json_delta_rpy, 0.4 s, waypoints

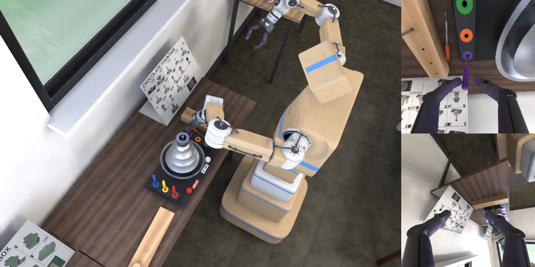R 446 -371 305, 32 55 -77, -87 50 0, 65, tips 0 -41 146, 0 41 147. L 522 183 149, 43 0 -90, 1 100 1, 23, tips 0 20 146, 0 -20 146. Base. Camera 104 993 1647, 20 -46 -87, -88 -48 5

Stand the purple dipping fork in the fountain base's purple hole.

{"right": {"thumb": {"thumb_x": 0.0, "thumb_y": -0.2, "thumb_z": 0.0}, "index": {"index_x": 0.0, "index_y": 0.3, "index_z": 0.0}}, "left": {"position": {"x": 1.2, "y": 0.0, "z": 0.7}, "grip": 0.10, "thumb": {"thumb_x": 0.0, "thumb_y": -6.0, "thumb_z": 0.0}, "index": {"index_x": 0.0, "index_y": 4.9, "index_z": 0.0}}, "base": {"forward": 0.0, "left": -0.1, "turn_left": 0.0}}
